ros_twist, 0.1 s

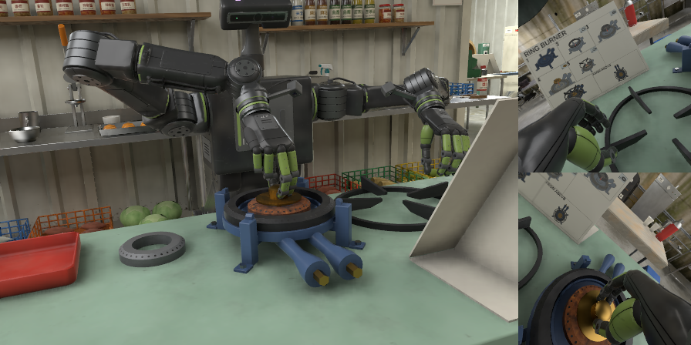R 464 -99 95, 0 0 -100, 100 10 0, 25, tips 14 25 124, 25 64 125, 6 67 126, -10 43 56, -22 42 51. L 430 274 75, 14 -22 -97, -99 0 -15, 32, tips 15 -23 124, 21 -71 125, 4 -70 125, -12 -71 121, -27 -73 110. Base. Camera 1195 -368 325, -92 29 -25, 31 95 -5

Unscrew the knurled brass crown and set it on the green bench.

right_twist: {linear: {x: 0.000, y: 0.000, z: 0.000}, angular: {x: 0.00, y: 0.00, z: 0.00}}
right_gripper: {position: 0.029}
right_thumb: {thumb_x: -0.001, thumb_y: -0.024, thumb_z: 0.003}
right_index: {index_x: 0.001, index_y: 0.024, index_z: 0.000}
right_middle: {middle_x: 0.000, middle_y: 0.024, middle_z: 0.002}
right_ring: {ring_x: 0.000, ring_y: 0.000, ring_z: 0.000}
right_little: {little_x: 0.000, little_y: 0.000, little_z: 0.000}
left_twist: {linear: {x: -0.003, y: -0.003, z: 0.003}, angular: {x: 0.00, y: 0.00, z: 0.00}}
left_gripper: {position: 0.032}
left_thumb: {thumb_x: 0.000, thumb_y: 0.000, thumb_z: 0.000}
left_index: {index_x: 0.000, index_y: 0.000, index_z: 0.000}
left_middle: {middle_x: 0.000, middle_y: 0.000, middle_z: 0.000}
left_ring: {ring_x: 0.000, ring_y: 0.000, ring_z: 0.000}
left_little: {little_x: 0.000, little_y: 0.000, little_z: 0.000}
cmd_vel: {linear: {x: 0.000, y: 0.000}, angular: {z: 0.00}}
